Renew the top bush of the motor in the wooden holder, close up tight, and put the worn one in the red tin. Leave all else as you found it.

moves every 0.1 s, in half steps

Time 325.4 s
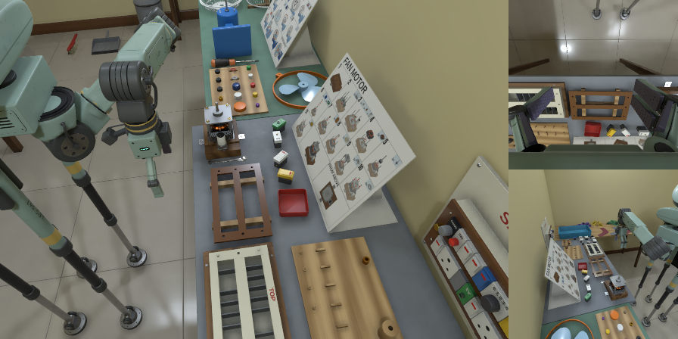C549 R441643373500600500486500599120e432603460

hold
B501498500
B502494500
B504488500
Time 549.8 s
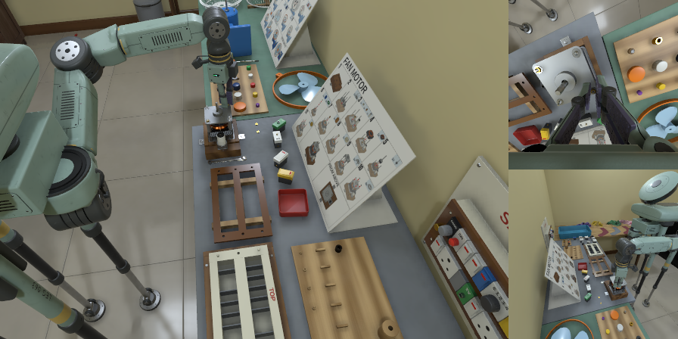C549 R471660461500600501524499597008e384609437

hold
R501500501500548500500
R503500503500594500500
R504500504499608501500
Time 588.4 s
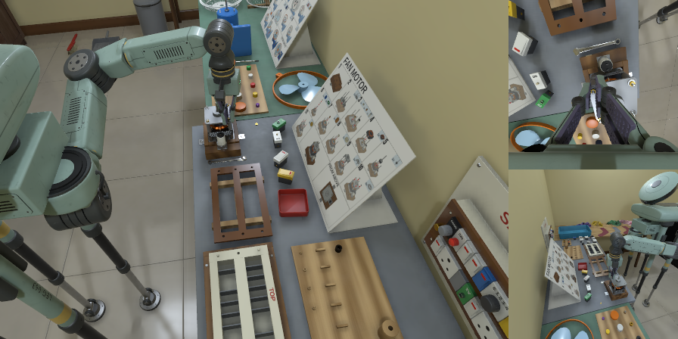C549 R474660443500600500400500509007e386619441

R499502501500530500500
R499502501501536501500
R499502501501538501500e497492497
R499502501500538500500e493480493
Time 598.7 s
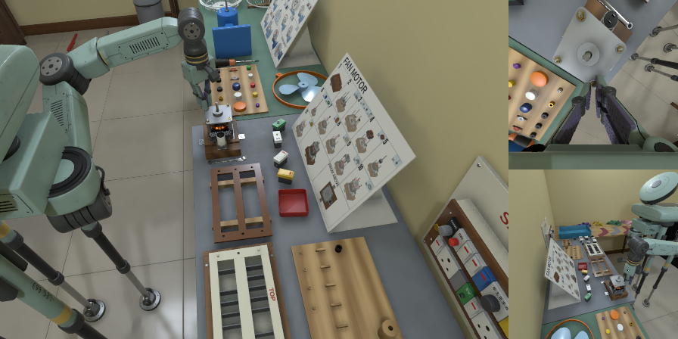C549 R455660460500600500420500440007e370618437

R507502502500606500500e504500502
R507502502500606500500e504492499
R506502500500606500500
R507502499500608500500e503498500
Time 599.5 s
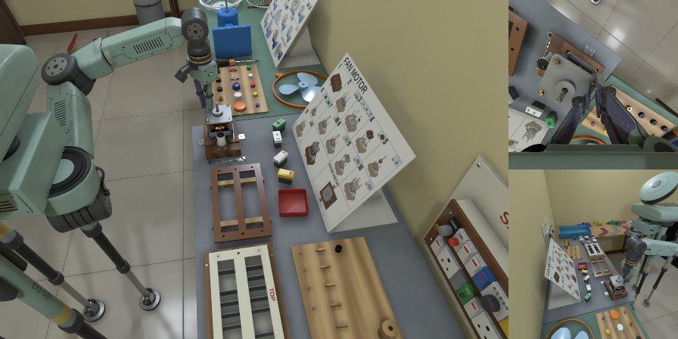C549 R457660460500600501442499581008e372621439

hold
R500498500500504500500
R500498500500494500500
R499500501500454500500
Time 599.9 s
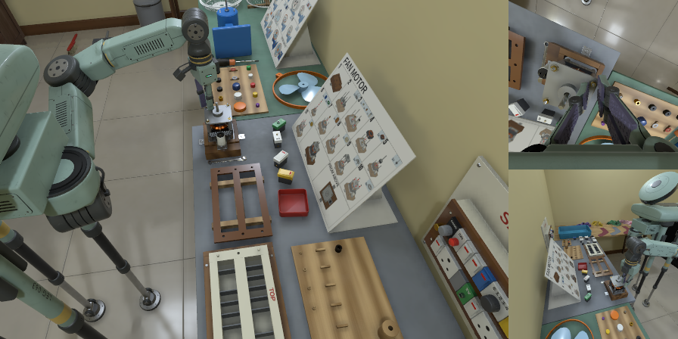C549 R457660460500600500450500587014e373622439

R496502504500410500500
R493502504500390500500
R494500503500390500500e489468485
R496498501501388499500
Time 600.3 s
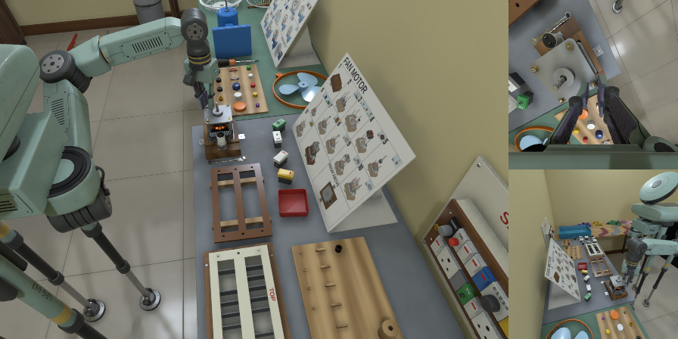C549 R456660460499600500404499528014e371616437

R494500500500390500500
R493500498499392499500e492484491
R494500500500390500500e493496495
R494500497500388500500e493494495
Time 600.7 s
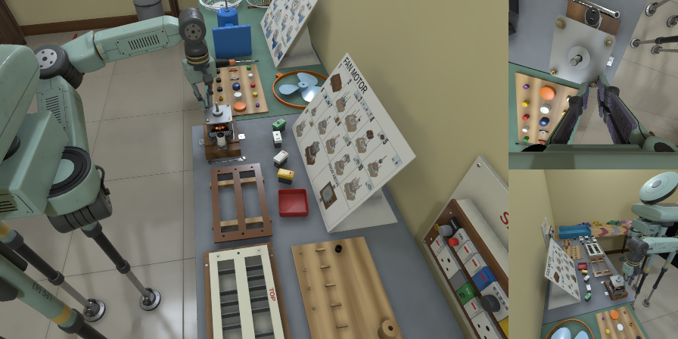C549 R455660460500600500415500447014e370612435

R496500496500390500500e494502500
R497500494500388500500
R497500494500388500500e496502498
R500498494500390500500e499500499
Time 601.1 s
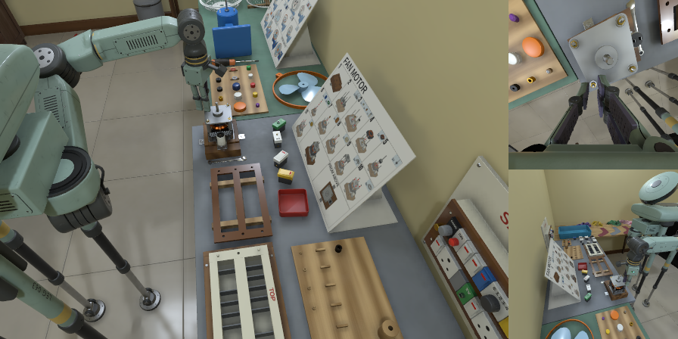C549 R454660459500600500482500402014e369611434

R502500496500390500500e500508503
R503500494501388501500e500498500
R503502494500390500500e500498500
R503500494500388500500e500498500
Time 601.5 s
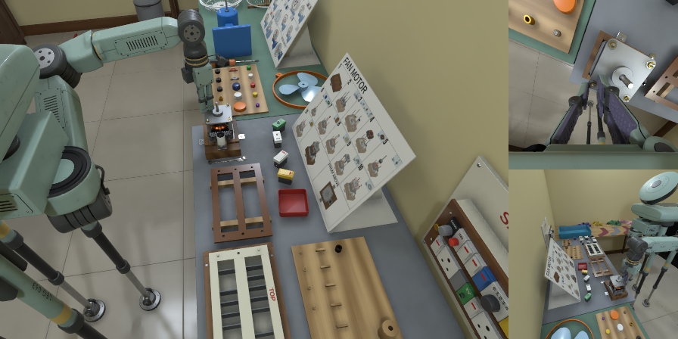C549 R455660458500600500561500421014e369611434

R504500496500390500500e503506503
R506500497500388500500e504502502
R504500499500396500492
R503500500500436500500
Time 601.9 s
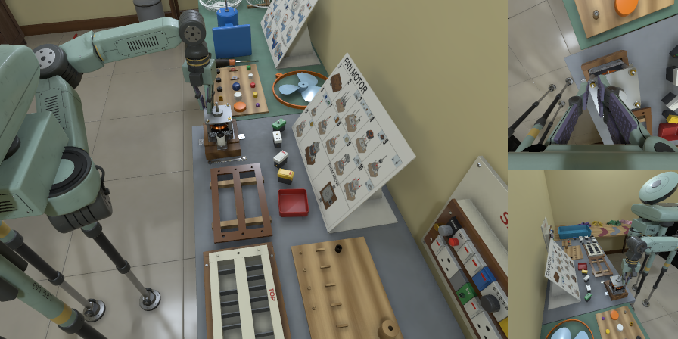C549 R456660457500600500599500489013e369611434

hold
hold
hold
R501500499500500500497
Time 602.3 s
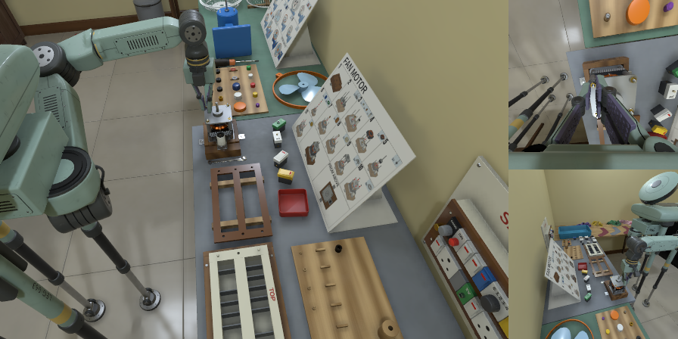C549 R456660457500600500600500500008e369609433

R500500500500508500500
R499500499500548500500
R496500501500588500500
R496500501500608500500
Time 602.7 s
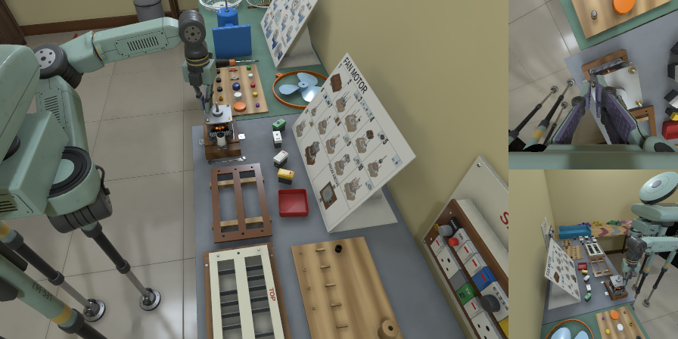C549 R455660457500600500594500467007e369613435

R494500503500612500500
R496500504500612500500
R497500506500610500500e501518507
R498500504500610500500e501502501
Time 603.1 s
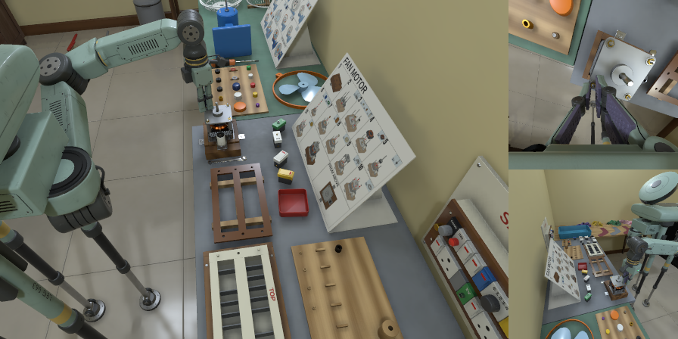C549 R455660458500600500538500407007e369619437

R500500506500610500500e501504501
R500500506500612500500e501496499
R501500507500612500500
R503500506500612500500e504500502
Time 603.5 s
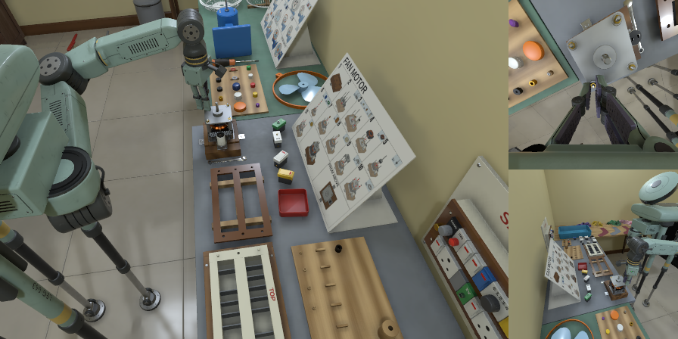C549 R455660459500600500458500409007e369619437

R504500504500612500500e506494500
R504500504500612500500
R506500503500612500500e507498502
R506500503500610500500e504492499
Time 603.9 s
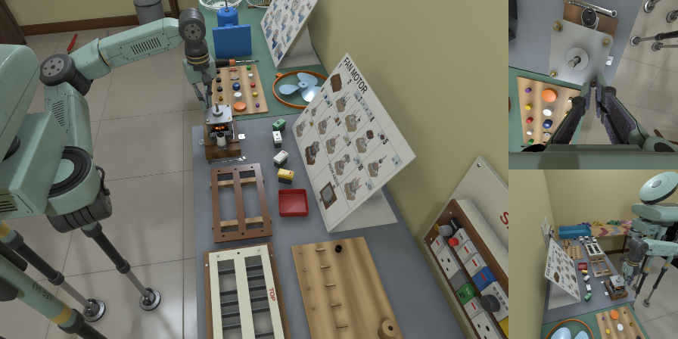C549 R456660460500600500404500471007e370619438

R507500502500612500500e506504503
R506500500500612500500e503498500
R507500499500612500500
R506500497500610500500e507516507
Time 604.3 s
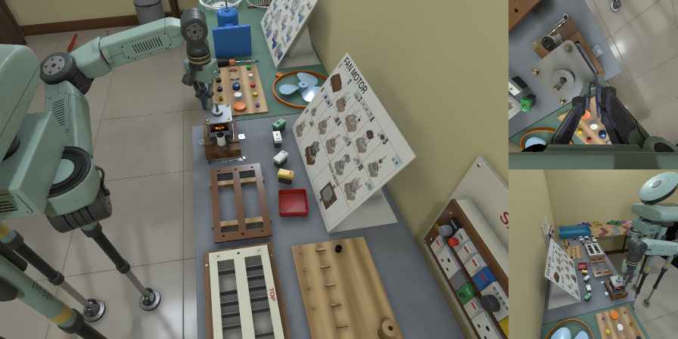C549 R457660460500600500414500552007e372620438

R506500497500604500507
R503500497500566500500
hold
hold
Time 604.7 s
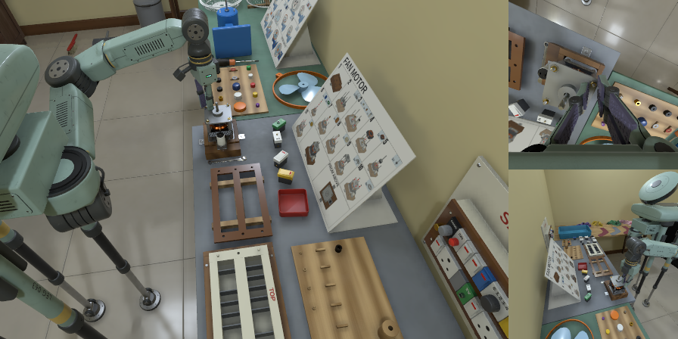C549 R457660460500600500450500587014e373623439

hold
hold
R499500501500454500500
R497500503500408500500
R496500504501392499500
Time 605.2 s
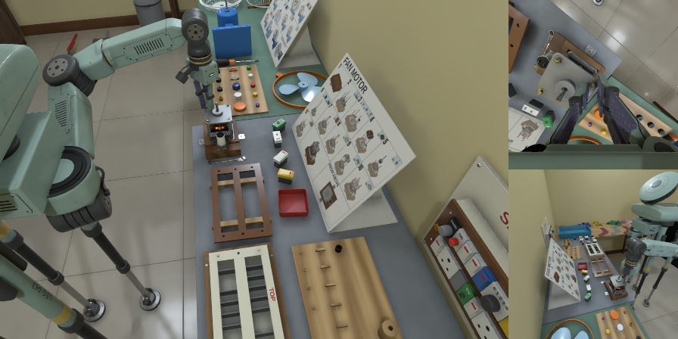C549 R457660460499600500424500565014e372620439

R494500503500388500500e489468485
R494500503500388500500
R493498501500388500500
R494498500500390500500
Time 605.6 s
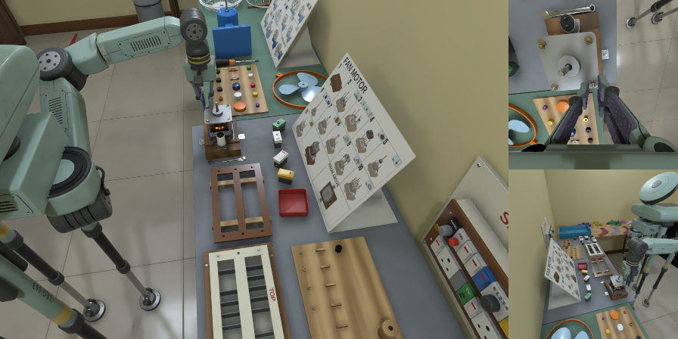C549 R456660460500600500401500487014e370614436

R494500497500390500500e492490494
R496500496501388499500
R496500496501388499500e493500498
R497500494500388500500e497504500
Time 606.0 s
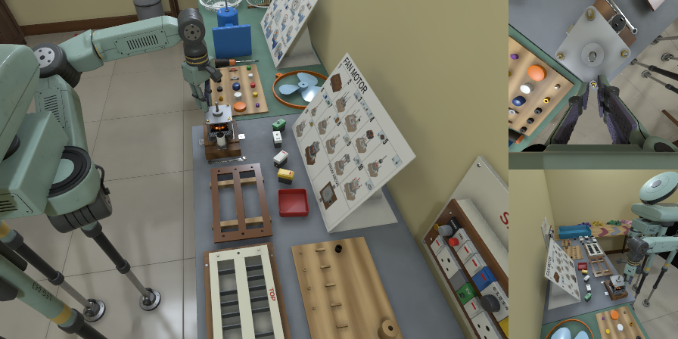C549 R455660460500600501443500418014e369611434

R499502496499390499500e499508501
R499500496500392500500e497502500
R500498494500390500500e501494499
R502500493500388500500e500498500
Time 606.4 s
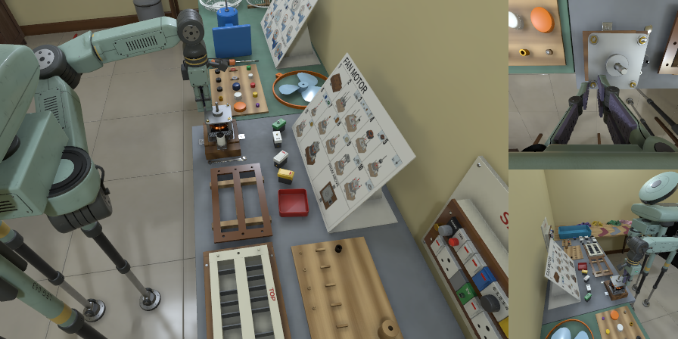C549 R454660459500600500523500403014e368611434

R503500494500390500500e500500500
R504500496500388500500e503506503
R504500496500390500500
R506500497500390500500e504500502
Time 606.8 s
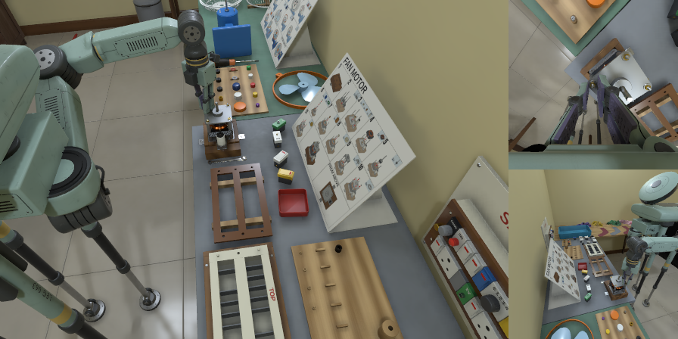C549 R455660458500600500582500443014e369611434

R504500499500394500492e506502503
R503502500500436500500
R500500500500478500500
hold
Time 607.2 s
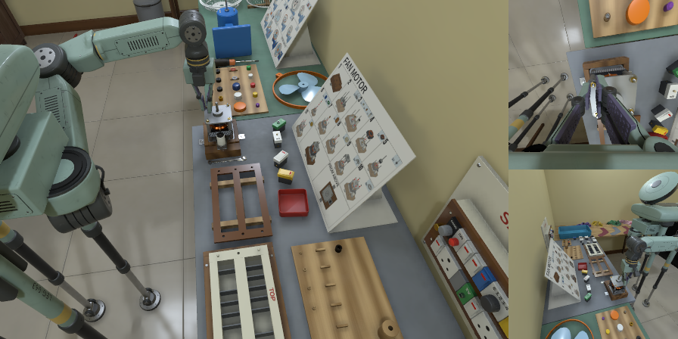C549 R456660457500600500600500500008e369611434

hold
hold
R500500500500508500497
R497500500500546500500
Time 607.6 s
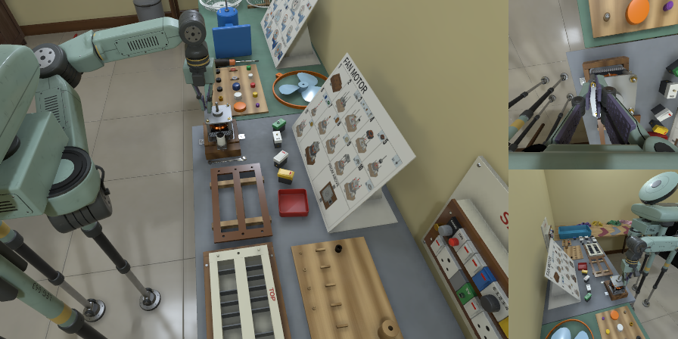C549 R456660457500600500600500498007e369611434

R496500501500588500500
R496500501500608500500
R497500503500610500500
R496500504500612500500
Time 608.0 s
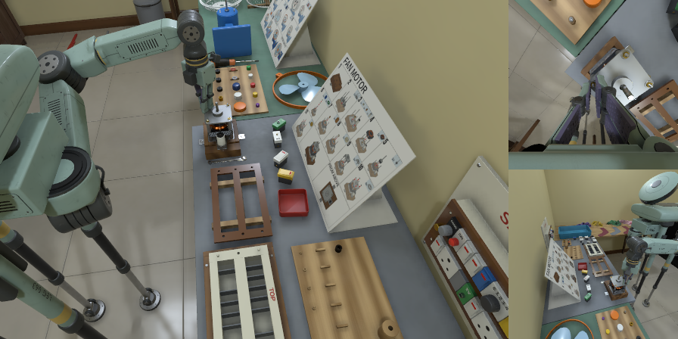C549 R455660458500600500572500431007e369618437

R498500504500610500500e499504501
R500500506500610500500
R500500506500610500500e500492497
R501500504500612500500
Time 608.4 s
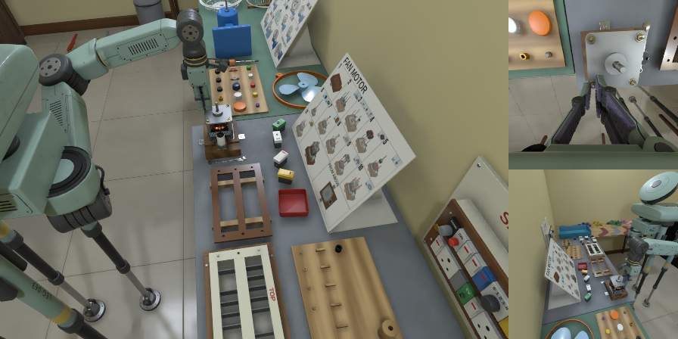C549 R454660459500600500497500400007e369619437

R503500506500610500500e506504503
R504500504500612500500e506494500
R504500504500610500500
R506500503500610500500e507500502
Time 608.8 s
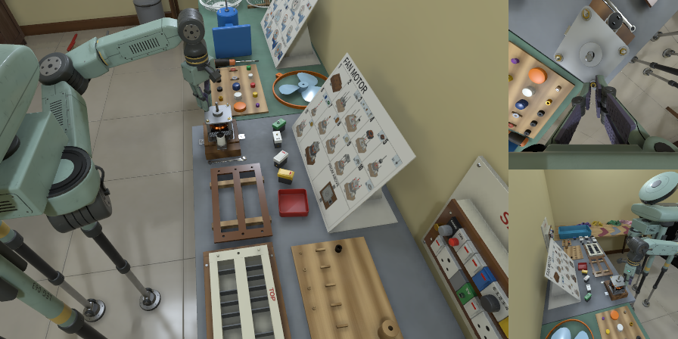C549 R455660460500600500424500435007e370620438

R507500502500610500500e504492499
R507500502500612500500
R507500499500612500500e506494500
R507500499500610500500
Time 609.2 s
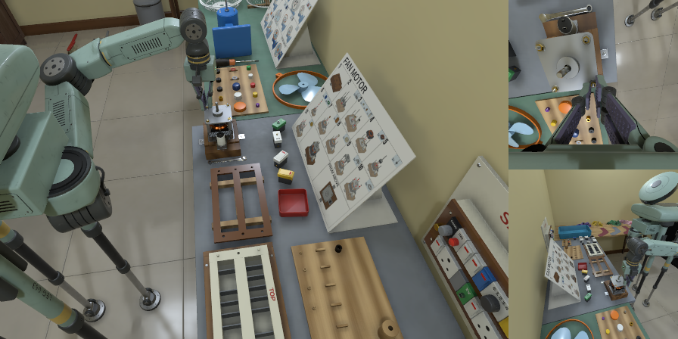C549 R456660460500600500401500513007e371619438

R506500497500612500500e505512506
R506500497500612500500e505514506
R504500496500604500507e501494499
R503500497500566500500
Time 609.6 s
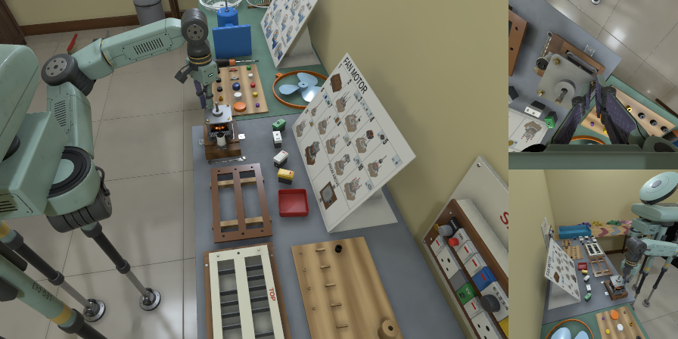C549 R457660460500600500442500581007e372620438

R501500499500522500500
hold
R500500500500492500500
R499500501500454500500
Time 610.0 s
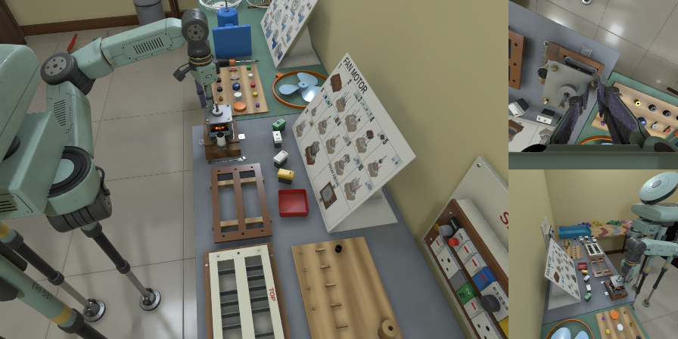C549 R457660460500600500449500586014e372620438

R496500504500412500500e495472488
R494498505500392500500
R494500503500388500500
R493500501500390500500
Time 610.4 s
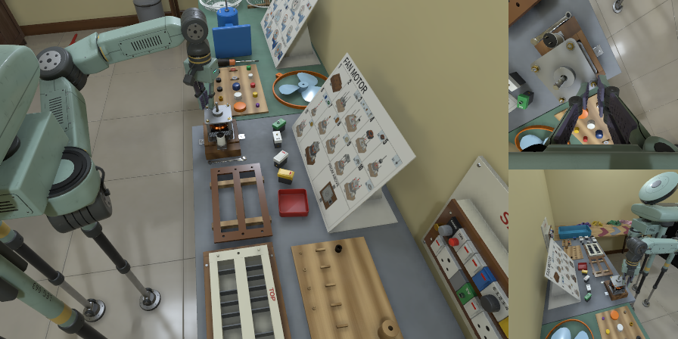C549 R456660460500600500404500528014e371613436

R494500500500390500500e492490494
R494498500500390500500
R496500498500390500500e492506500
R494500497501388499500
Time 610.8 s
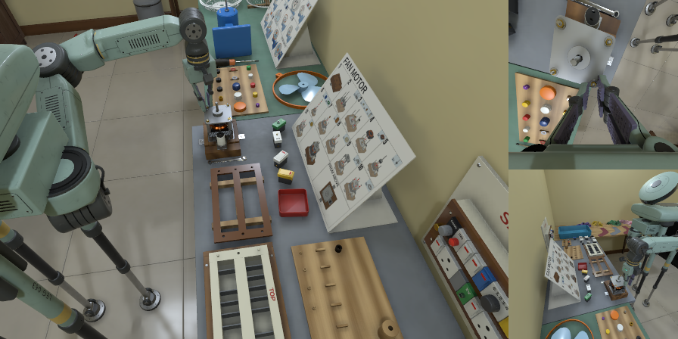C549 R455660460499600500414500448014e370611435

R496502496500388500500e494506500
R497498494500388500500e497504500
R499500493500388500500e496498498
R497500494500390500500e496498498
